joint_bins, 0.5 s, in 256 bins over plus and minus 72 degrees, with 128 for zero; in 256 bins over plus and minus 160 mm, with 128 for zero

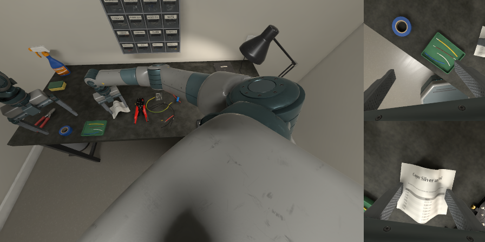R joints 63 13 -71 56 -118 85 56, 733 -113 13, 0 0 -100, -27 -96 0, 91. L joints 79 21 -79 70 78 -92 48, 728 138 171, 0 0 -100, 0 -100 0, 128. Torso joints 785. Camera 100 -48 692, 32 -36 -87, -74 -67 0

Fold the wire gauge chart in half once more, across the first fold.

128 128 128 128 128 128 128 161 128 128 128 128 128 128 128 255 128
